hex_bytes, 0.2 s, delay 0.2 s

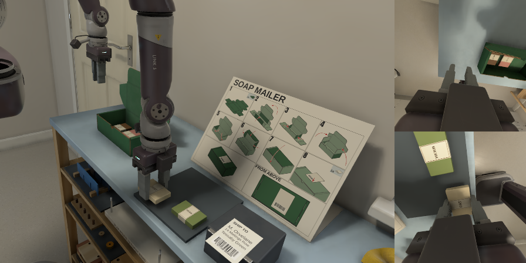R -62 441 563, 0 100 1, -70 1 -71, 47. L -340 317 1033, -1 100 -1, 68 0 -73, 26. Base. Camera 479, 5 43 90, 99 -11 0

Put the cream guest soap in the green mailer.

72D7416FB7FE8095AA8F5800800800800800800B89800800800
